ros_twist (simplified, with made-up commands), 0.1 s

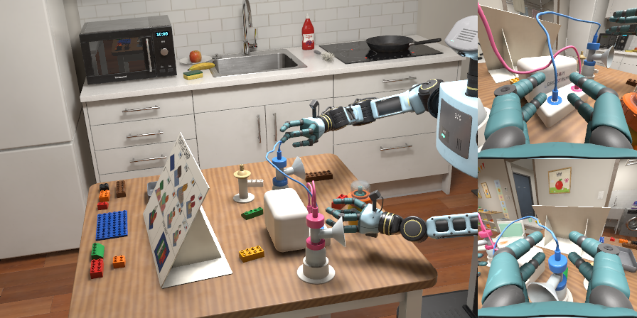R 642 -36 231, 85 52 1, 52 -85 0, 37, tips 19 -29 131, 19 25 131, -19 26 131, -19 -28 131. L 583 244 104, 78 -62 1, -62 -78 4, 34, tips 19 25 131, 19 -25 131, -19 -25 131, -19 25 131. Base. Camera 995 1586 880, -11 -91 -40, -99 14 -6

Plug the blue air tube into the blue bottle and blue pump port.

right_twist: {linear: {x: -0.145, y: -0.090, z: 0.076}, angular: {x: 0.00, y: 0.00, z: 0.00}}
right_gripper: {position: 0.034}
right_thumb: {thumb_x: 0.000, thumb_y: 0.000, thumb_z: 0.000}
right_index: {index_x: 0.000, index_y: 0.000, index_z: 0.000}
right_middle: {middle_x: 0.000, middle_y: 0.000, middle_z: 0.000}
right_ring: {ring_x: 0.000, ring_y: 0.015, ring_z: -0.001}
left_twist: {linear: {x: -0.148, y: 0.121, z: 0.076}, angular: {x: 0.00, y: 0.00, z: 0.00}}
left_gripper: {position: 0.034}
left_thumb: {thumb_x: 0.000, thumb_y: 0.000, thumb_z: 0.000}
left_index: {index_x: 0.000, index_y: 0.000, index_z: 0.000}
left_middle: {middle_x: 0.000, middle_y: 0.000, middle_z: 0.000}
left_ring: {ring_x: 0.000, ring_y: 0.000, ring_z: 0.000}
cmd_vel: {linear: {x: 0.000, y: 0.000}, angular: {z: 0.00}}
